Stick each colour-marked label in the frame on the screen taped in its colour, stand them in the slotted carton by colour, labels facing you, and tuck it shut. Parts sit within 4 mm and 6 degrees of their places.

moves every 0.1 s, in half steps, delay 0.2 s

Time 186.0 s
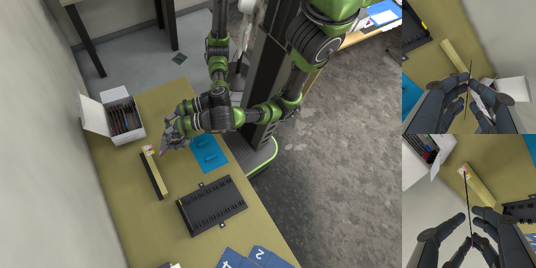C563 R472732370443572460582552476009t500486645i512512646m488512646e520727471 L472725356443580481418447524000t500507644i512493646m488493646e586728399

Ri500495500m500496500 Lt500482491m500518490
Rt500504500i500495500m500496500
Rt500501501i500499500m500495500
Rt500505498i500496498m500497498
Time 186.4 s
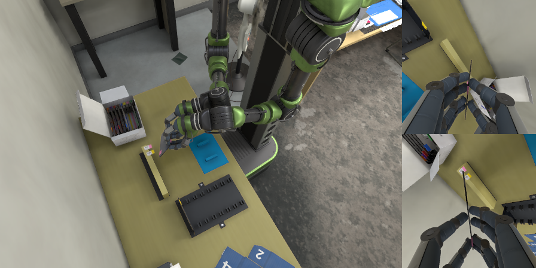C563 R472732370443572460582552476001t500490645i512508647m488508646e520727471 L472725356443580481418447523000t500507645i512493646m488493646e586728399

Rt500511494i500491495m500492496 Lt500490496i500509497m500509496
Rt500516491i500487494m500489494 Lt500499500i500501500m500500501
Ri500488494 Lt500501500i500499500m500499500
Rm500488495 Lt500503499i500497499m500498499
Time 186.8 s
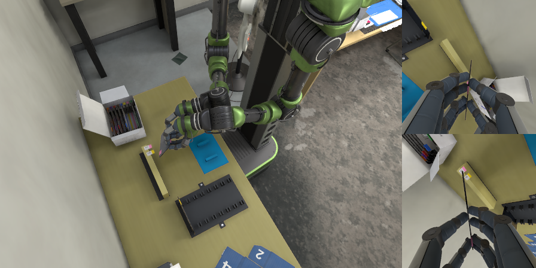C563 R472732370443572460582552476000t500492645i512506646m488507646e520727471 L472725356443580481418447523000t500507645i512493647m488493646e586728399

R502498501t500514493i500488494 Lt500504499i500497499m500497499
Lt500506500i500494500m500495500
Li500495500m500495500
Li500497500
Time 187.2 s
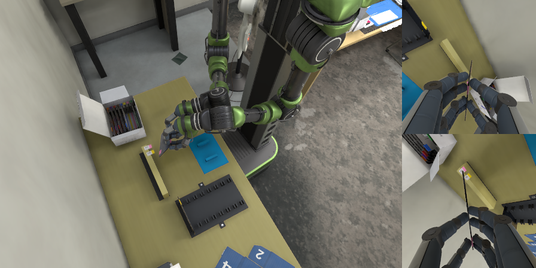C563 R472732370443572460582552476000t500492644i512506646m488507646e520727471 L472725356443580481418447523004t500511644i512490646m488490646e586728399

L503494503m500498500
L509488504
R498498508 L516478508498500499500
R494498517 L523474508494502499500
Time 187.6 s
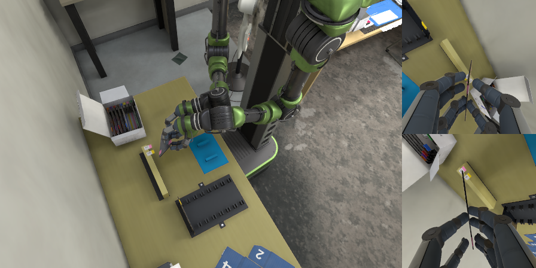C563 R472732370443572460582552476000t500492644i512506646m488507646e520727471 L472725356443580481418447523012t500515645i512486646m488486646e586728399

R484498534 L523474508486506496500
R472498560 L519480507478510494500
R461498579 L515492507471514491500
R456498590501500498500 L508504506463518489500
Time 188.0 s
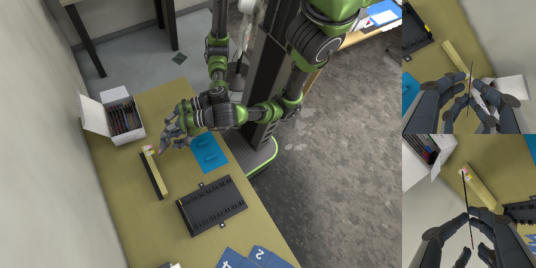C563 R470732373443572460582552477000t500492644i512506646m488507646e520727475 L475721356443579478418449527012t500515645i512486646m488486646e587728400

R454498589499500497500 L506512507458520487500
R456498585500500496500 L502516505455520488500
R458496582499500493500 L501518507456520486500
R460496576500498491500 L499520506456520486500
